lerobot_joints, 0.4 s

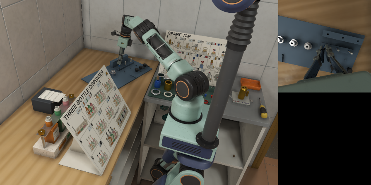R joints 34 69 -36 45 43 70 111, 541 -493 925, 16 2 -99, 13 -99 1, 6. Torso joints 391. Base. Camera -11 902 1722, 23 -79 -57, -95 -32 7
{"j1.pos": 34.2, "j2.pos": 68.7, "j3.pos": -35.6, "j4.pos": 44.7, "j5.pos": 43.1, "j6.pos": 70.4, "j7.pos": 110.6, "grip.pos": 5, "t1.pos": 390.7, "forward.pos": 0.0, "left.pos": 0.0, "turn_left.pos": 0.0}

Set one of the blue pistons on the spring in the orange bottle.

{"j1.pos": 29.4, "j2.pos": 63.9, "j3.pos": -37.6, "j4.pos": 53.5, "j5.pos": 44.3, "j6.pos": 68.5, "j7.pos": 108.6, "grip.pos": 0, "t1.pos": 390.3, "forward.pos": 0.0, "left.pos": 0.0, "turn_left.pos": 0.0}
